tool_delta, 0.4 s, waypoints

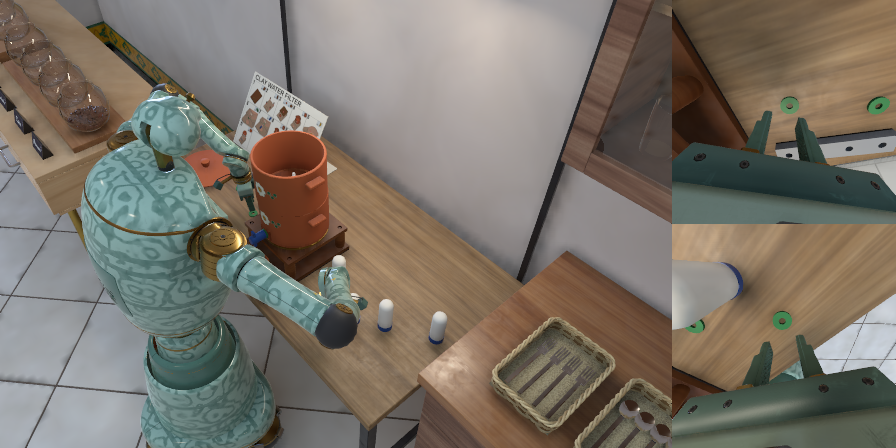R -43 1366 909, -12 99 -2, 15 -1 -99, 34. L -313 1368 1427, 12 99 3, -20 0 98, 34. Base. Camera 1429, -1 72 70, 100 1 0

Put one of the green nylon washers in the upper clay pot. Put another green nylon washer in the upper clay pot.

R507501511500500499512 L501504512500500501512 B500500500
